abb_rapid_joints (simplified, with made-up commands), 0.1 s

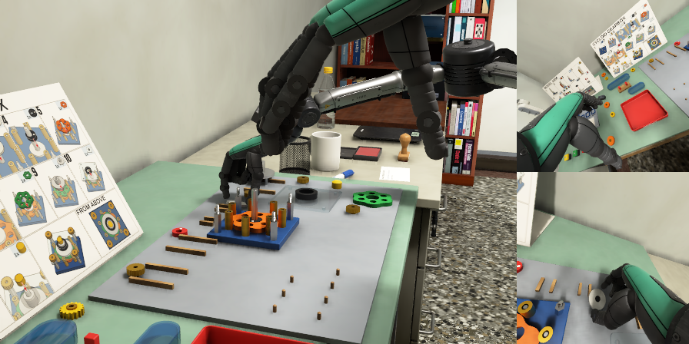R joints 114 61 -109 88 -117 47 -110, 680 -350 30, 12 19 -97, 90 -44 3, 27, tips 15 17 124, 15 76 125, 6 43 74, -10 40 66, -21 39 60. L joints 116 82 -53 126 93 -100 43, 423 292 307, 0 0 -100, -100 0 0, 96, tips 15 12 123, 21 -106 124, 4 -106 125, -13 -107 122, -28 -104 102. Torso joints 130. Base. Camera 401 732 408, 21 -94 -28, -98 -22 1
T_ROB_R: MoveAbsJ [113.8,61.5,-109.4,87.8,-116.6,47.0,-109.5], v10, fine, tool0;
T_ROB_R: g_MoveTo 27.3;
T_ROB_R: Set_thumb [15.0,17.3,124.1];
T_ROB_R: Set_index [15.3,76.0,125.2];
T_ROB_R: Set_middle [6.1,43.2,74.5];
T_ROB_R: Set_ring [-9.7,40.1,66.5];
T_ROB_R: Set_little [-21.5,39.2,60.0];
T_ROB_L: MoveAbsJ [116.4,82.0,-53.4,126.3,92.9,-100.1,43.3], v10, fine, tool0;
T_ROB_L: g_MoveTo 96.0;
T_ROB_L: Set_thumb [15.1,12.0,123.1];
T_ROB_L: Set_index [21.1,-105.7,124.2];
T_ROB_L: Set_middle [4.0,-106.2,125.3];
T_ROB_L: Set_ring [-12.5,-106.9,121.6];
T_ROB_L: Set_little [-28.1,-104.4,102.2];
Set_torso [130.5];
Set_base [0.0,0.0,0.0];

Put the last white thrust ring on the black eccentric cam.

T_ROB_R: MoveAbsJ [113.6,61.3,-109.5,87.6,-116.8,46.8,-109.3], v30, fine, tool0;
T_ROB_R: g_MoveTo 25.2;
T_ROB_R: Set_thumb [15.0,20.3,124.1];
T_ROB_R: Set_index [15.3,74.0,125.2];
T_ROB_R: Set_middle [6.1,43.1,74.5];
T_ROB_R: Set_ring [-9.8,39.4,66.0];
T_ROB_R: Set_little [-21.4,39.1,60.1];
Set_base [0.0,-0.1,0.0];
